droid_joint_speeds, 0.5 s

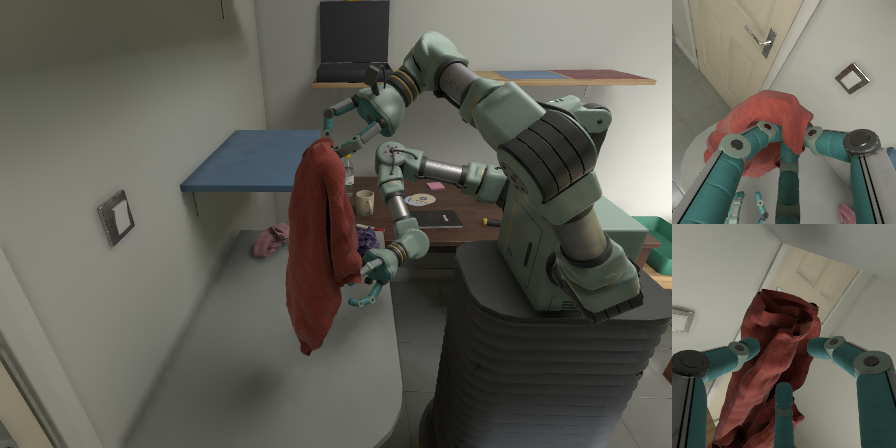R joints 103 19 -125 128 1 -76 54, 513 86 982, 70 71 -8, -71 70 0, 51, tips 0 -34 147, 29 16 147, -29 17 147. L joints 145 20 -99 86 -143 129 5, 539 163 1330, 72 38 -58, 67 -21 71, 6, tips 0 17 143, 9 2 147, -7 3 147. Torso joints 266. Base. Camera 496 806 1543, 5 -88 -48, -100 -5 -2

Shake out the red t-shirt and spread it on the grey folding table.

[-0.04, -0.17, 0.06, -0.28, 0.03, 0.14, -0.02, 0.64, 0.000, 0.000, 0.000, 0.000, 0.000, 0.000, 0.000, 0.000, 0.000, 0.00, 0.00, 0.00, 0.00, 0.00, 0.00, 0.00, 0.82, 0.000, 0.000, 0.000, 0.000, 0.000, 0.000, 0.000, 0.000, 0.000, 0.000, 0.000, 0.000, 0.000]
